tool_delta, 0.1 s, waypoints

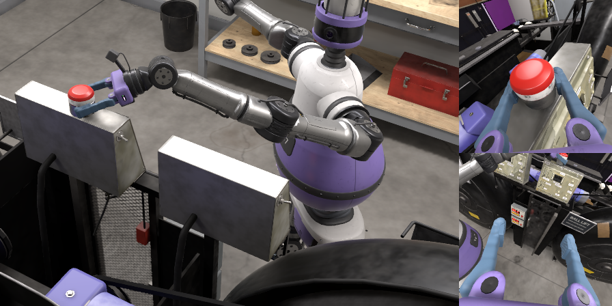R -56 1011 1964, -19 40 -90, -98 1 21, 100. L -315 1009 1340, -93 30 -23, -24 0 97, 59. Camera 2510, 3 65 76, 100 -4 0

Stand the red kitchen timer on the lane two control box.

R500500500 L509498490500501500491
